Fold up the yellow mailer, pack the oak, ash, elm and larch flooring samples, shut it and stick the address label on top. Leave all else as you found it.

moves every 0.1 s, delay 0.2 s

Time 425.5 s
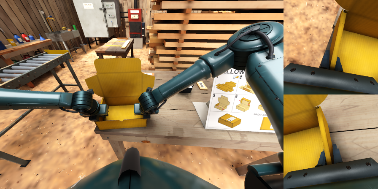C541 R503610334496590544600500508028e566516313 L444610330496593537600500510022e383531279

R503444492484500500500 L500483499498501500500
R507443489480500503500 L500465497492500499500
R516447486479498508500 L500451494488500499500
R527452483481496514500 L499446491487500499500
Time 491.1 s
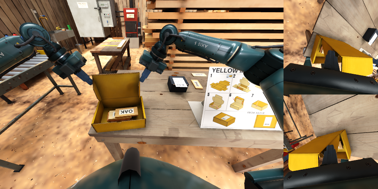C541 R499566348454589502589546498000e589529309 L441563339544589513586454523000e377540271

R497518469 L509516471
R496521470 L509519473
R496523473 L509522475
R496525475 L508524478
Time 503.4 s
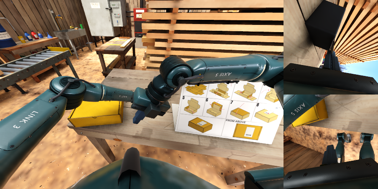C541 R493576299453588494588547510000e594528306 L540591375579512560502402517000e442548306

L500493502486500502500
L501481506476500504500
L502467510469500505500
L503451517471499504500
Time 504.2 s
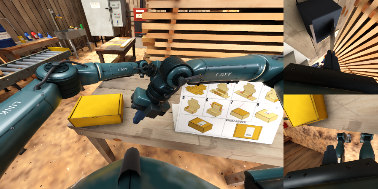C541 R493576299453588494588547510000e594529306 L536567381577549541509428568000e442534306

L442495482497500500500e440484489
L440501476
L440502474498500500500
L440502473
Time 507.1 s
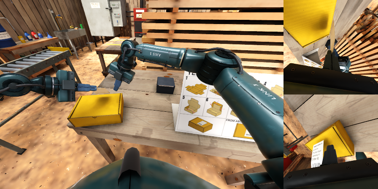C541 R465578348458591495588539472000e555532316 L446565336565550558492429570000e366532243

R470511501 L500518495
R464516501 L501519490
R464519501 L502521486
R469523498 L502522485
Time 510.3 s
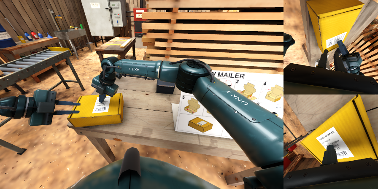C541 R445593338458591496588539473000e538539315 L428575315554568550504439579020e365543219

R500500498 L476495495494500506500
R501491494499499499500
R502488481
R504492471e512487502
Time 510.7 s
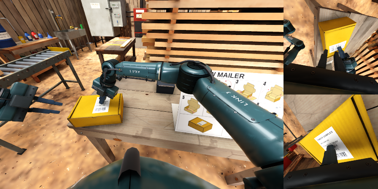C541 R445593338458591496588539473000e539538315 L416571311547577542509448585020e365543218

R503508477
R501520490
R500518498
hold
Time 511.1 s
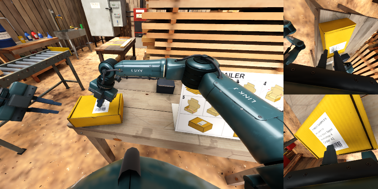C541 R446592329458591495588539473000e542536316 L416571312547578542509448585020e365543219

hold
hold
hold
hold
L499500501
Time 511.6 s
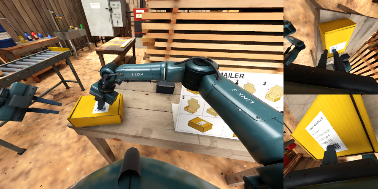C541 R446594329457590496588540473000e542537316 L416571312547578542509448585020e365543219

L499500502
hold
L499501502
L499501501
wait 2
R500497499 L495492492502500497540
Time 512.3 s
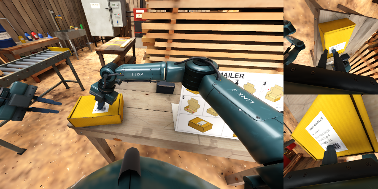C541 R446594329457590496588540473000e542537316 L416571312547578542509448585020e365543219

R503484497499500499540 L490484483505500494540
R515469492500500499540 L487479478507500492540
R530460487500500500540 L489480479507500492537
R537459485500500500540 L494488487504500495500
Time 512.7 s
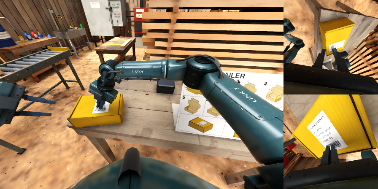C541 R450585327458591495588539473017e545533316 L412565305553570548504442581047e367548210

R538460484500500500540 L498496496
R537460484499499500539 L500500500500500500500
R536462485
R523476490
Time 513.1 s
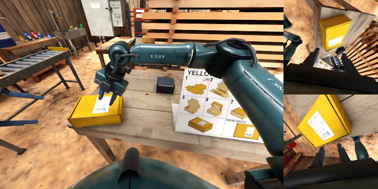C541 R464570321458590495588540473049e562523315 L411563302555567550502439579070e369550205

R508491496500500499500
R500500500
hold
hold
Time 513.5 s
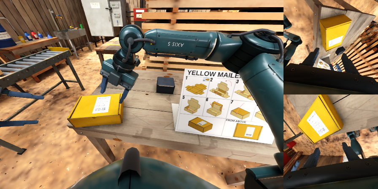C541 R470564318458591495588539473070e567520313 L411563302555567550502439580070e369550205

hold
hold
L501500499
hold
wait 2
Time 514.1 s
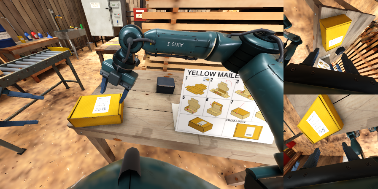C541 R470564318458591495588539473070e567520314 L411563302555567550502439580070e369551204

hold
hold
hold
hold
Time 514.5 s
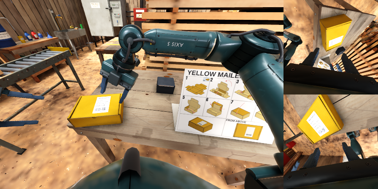C541 R470564318458591495588539473070e567520314 L411563302555567550502439580070e369551204

hold
hold
hold
hold
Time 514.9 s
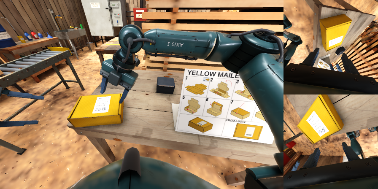C541 R470564318458591495588539473070e567520314 L411563302555567550502439580070e369551204

done
